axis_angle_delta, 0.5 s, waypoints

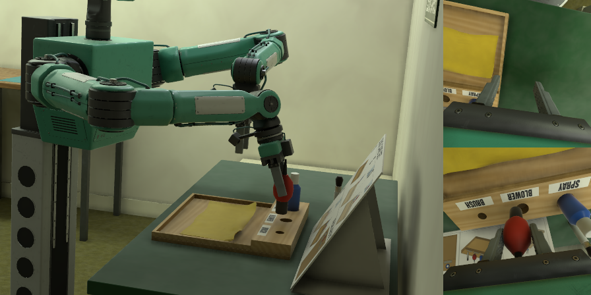R 711 -156 119, 33 6 -94, -20 98 -1, 45. L 511 43 159, 0 -1 -100, -21 98 -1, 60. Base. Camera 1283 -1786 580, -41 89 -21, 90 43 7

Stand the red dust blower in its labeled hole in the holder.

right position: 0.7 1.5 -1.4; rotation: 0.47 -0.70 0.53 0.5; gripper: 4.2
left position: 0.0 0.0 0.0
